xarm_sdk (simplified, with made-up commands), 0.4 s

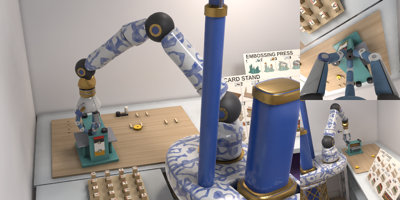R 433 338 167, 0 -1 -100, 96 29 0, 19, tips 0 -17 146, 15 8 146, -16 9 146. Base. Camera -883 791 935, 80 -43 -43, -48 -88 -1
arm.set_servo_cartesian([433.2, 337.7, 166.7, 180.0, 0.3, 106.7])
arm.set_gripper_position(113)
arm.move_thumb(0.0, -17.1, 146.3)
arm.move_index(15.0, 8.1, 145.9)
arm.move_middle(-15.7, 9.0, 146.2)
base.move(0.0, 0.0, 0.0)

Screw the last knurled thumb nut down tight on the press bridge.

arm.set_servo_cartesian([434.0, 337.2, 167.4, 179.8, 0.2, 52.8])
arm.set_gripper_position(24)
arm.move_thumb(0.0, -4.6, 140.2)
arm.move_index(-0.9, 2.1, 138.0)
arm.move_middle(-0.4, -1.1, 137.2)
base.move(0.0, -0.1, 0.0)
